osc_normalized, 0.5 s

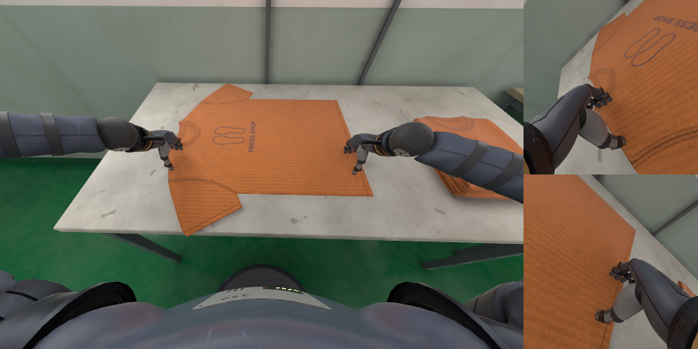R 502 -304 35, 0 0 -100, 100 -2 0, 76, tips 15 1 124, 21 92 126, 4 92 125, -12 93 122, -27 93 108. L 517 300 34, 0 0 -100, -100 3 0, 75, tips 15 -2 124, 21 -92 126, 4 -92 125, -12 -93 122, -27 -93 108. Base. Head 0 55. Camera 122 0 493, 57 0 -82, 0 -100 0

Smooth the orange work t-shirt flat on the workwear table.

[0.008, -0.005, -0.118, 0.000, 0.000, 0.000, -0.60, 0.000, 0.000, 0.000, 0.000, 0.000, 0.000, 0.000, 0.000, 0.000, 0.000, 0.000, 0.000, 0.000, 0.000, 0.000, 0.005, 0.004, -0.072, 0.000, 0.000, 0.013, -0.58, 0.000, 0.000, 0.000, 0.000, 0.000, 0.000, 0.000, 0.000, 0.000, 0.000, 0.000, 0.000, 0.000, 0.000, 0.000, 0.000, 0.000, 0.000, 0.000, 0.000]
